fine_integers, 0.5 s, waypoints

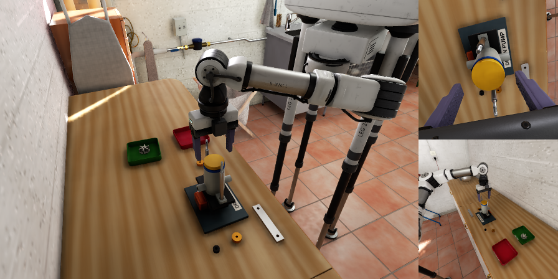R 737 -55 1137, 0 0 -100, -92 39 0, 78. Base. Camera 1114 306 1561, -57 -57 -60, -70 72 -2
73739,-5542,113669,-17308,26182,33,7794,0,0,0

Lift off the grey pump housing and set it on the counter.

73638,-5631,107358,-17290,26199,-19,7793,0,14,0
